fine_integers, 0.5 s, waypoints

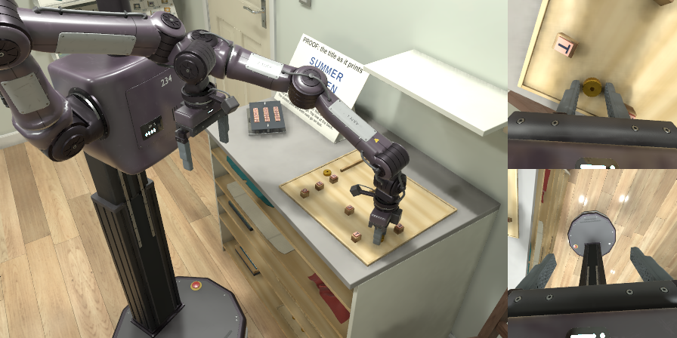R 306 -30 426, 0 0 -100, 0 -100 0, 110. L 606 326 22, 0 1 -100, -6 100 1, 36. Base. Camera 887 -610 1004, -48 62 -62, 81 59 -4
30616,-2955,42590,31401,7,-29,11000,60600,32649,2161,1018,-31378,-152,3646,0,0,0

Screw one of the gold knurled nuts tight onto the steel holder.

30616,-2930,42590,31411,7,-16,11000,60602,32664,2173,1023,-31377,-152,1546,-1,4,0
